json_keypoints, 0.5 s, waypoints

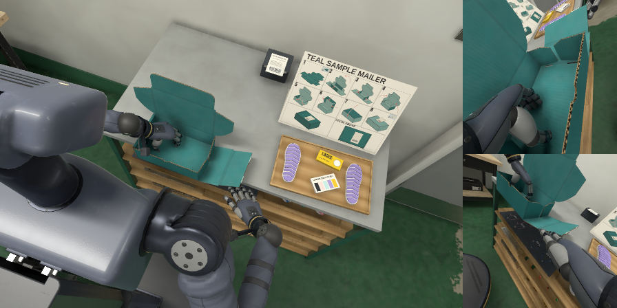R 270 -283 836, -4 23 -97, 88 47 7, 29, tips 56 104 74, 27 142 98, 4 153 102, -17 145 97, -40 123 85. L 436 46 837, 0 0 -100, -68 73 -1, 54, tips 14 -10 124, 20 -80 125, 4 -78 125, -13 -81 122, -27 -82 109. Base. Camera -39 -268 1856, 46 7 -88, 32 -94 10
{"right": {"points": [274.3, -309.8, 952.7, 248.2, -294.2, 834.1, 291.0, -271.2, 837.7], "thumb": [56.0, 103.9, 74.3], "index": [27.0, 142.2, 98.2], "middle": [4.3, 153.0, 102.3], "ring": [-17.3, 145.1, 97.4], "little": [-40.1, 122.7, 85.4]}, "left": {"points": [435.5, 46.7, 957.1, 410.8, 73.6, 836.9, 461.4, 19.2, 837.3], "thumb": [13.8, -9.7, 124.3], "index": [20.1, -79.6, 125.2], "middle": [4.1, -78.4, 124.9], "ring": [-12.7, -80.5, 121.6], "little": [-27.0, -82.4, 108.8]}, "base": [0.0, 0.0, 0.000]}

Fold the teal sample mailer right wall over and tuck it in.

{"right": {"points": [345.3, -290.6, 1017.5, 317.8, -281.9, 898.4, 345.5, -241.3, 905.3], "thumb": [56.0, 104.2, 74.4], "index": [26.4, 144.1, 95.5], "middle": [4.2, 153.6, 101.6]}, "left": {"points": [434.4, 49.4, 942.3, 414.5, 71.1, 822.3, 454.6, 28.1, 822.3], "thumb": [15.7, -19.7, 124.3], "index": [20.4, -77.5, 125.3], "middle": [4.1, -78.7, 125.0], "ring": [-12.8, -80.7, 121.6]}}
